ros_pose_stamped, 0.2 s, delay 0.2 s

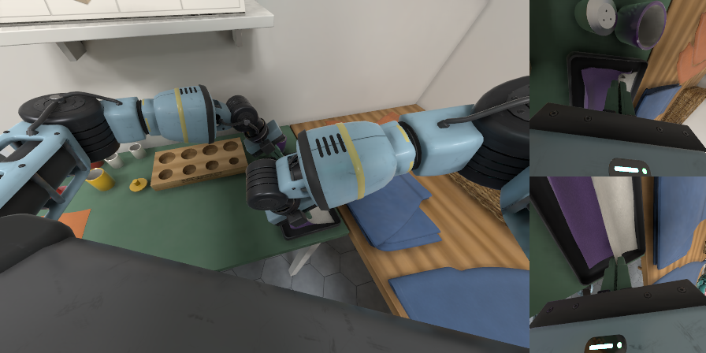R 406 -47 64, 24 -47 -85, 39 -75 53, 2. L 608 58 65, 24 -47 -85, 39 -75 53, 2. Base. Head 12 52. Camera 183 16 493, 60 13 -79, 21 -98 0
right_pose: {position: {x: 0.4059, y: -0.0472, z: 0.0644}, orientation: {x: 0.934, y: 0.227, z: 0.061, w: 0.268}}
right_gripper: {position: 0.0020}
left_pose: {position: {x: 0.6081, y: 0.0580, z: 0.0645}, orientation: {x: 0.934, y: 0.227, z: 0.064, w: 0.267}}
left_gripper: {position: 0.0020}
base: {forward: 0.0000, left: 0.0000, turn_left: 0.000}
head: {pan: 0.210, tilt: 0.909}

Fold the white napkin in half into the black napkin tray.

right_pose: {position: {x: 0.3994, y: -0.0339, z: 0.0439}, orientation: {x: 0.934, y: 0.227, z: 0.062, w: 0.267}}
right_gripper: {position: 0.0000}
left_pose: {position: {x: 0.6013, y: 0.0707, z: 0.0434}, orientation: {x: 0.934, y: 0.227, z: 0.064, w: 0.268}}
left_gripper: {position: 0.0006}
base: {forward: 0.0000, left: 0.0001, turn_left: 0.000}
head: {pan: 0.208, tilt: 0.909}
